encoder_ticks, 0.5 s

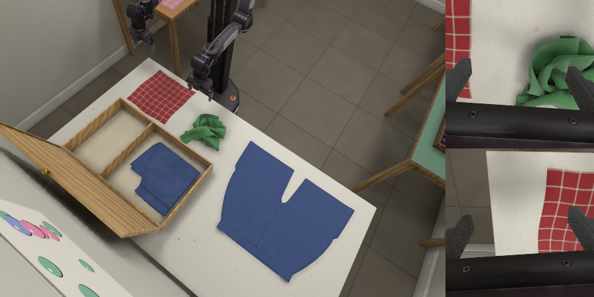R joints -13 0 0 107 -1 -94 2, 383 -222 163, 0 0 -100, 0 100 0, 110. L joints 5 0 -3 89 0 -94 3, 478 203 166, 0 0 -100, 0 100 0, 110. Torso joints 945. Base. Camera 1152 623 1208, -40 -14 -90, -50 86 9
1898,2048,2043,3264,2034,981,2067,110,2106,2045,2015,3061,2048,977,2080,110,945,0,0,2048

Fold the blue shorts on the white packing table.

1901,2049,2041,3261,2034,982,2069,110,2108,2045,2017,3059,2048,977,2079,110,945,28,39,2065
